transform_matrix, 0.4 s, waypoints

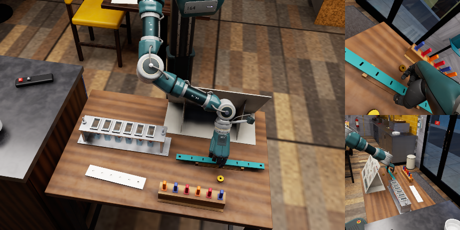R 564 32 45, -8 2 -100, 95 -29 -9, 27, tips 15 18 125, 15 77 126, 7 43 74, -10 40 66, -21 39 59. Base. Camera 1197 -329 1099, -64 15 -75, 19 98 4
matrix: 0.293 0.952 -0.084 0.564 0.956 -0.293 0.024 0.032 -0.002 -0.087 -0.996 0.045; gripper: 0.027; thumb: 0.015 0.018 0.125; index: 0.015 0.077 0.126; middle: 0.007 0.043 0.074; ring: -0.010 0.040 0.066; little: -0.021 0.039 0.059
base: 0.000 0.000 0.000

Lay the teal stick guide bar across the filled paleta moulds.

matrix: 0.293 0.952 -0.083 0.564 0.956 -0.292 0.025 0.032 0.000 -0.087 -0.996 0.029; gripper: 0.014; thumb: 0.015 0.028 0.125; index: 0.015 0.068 0.126
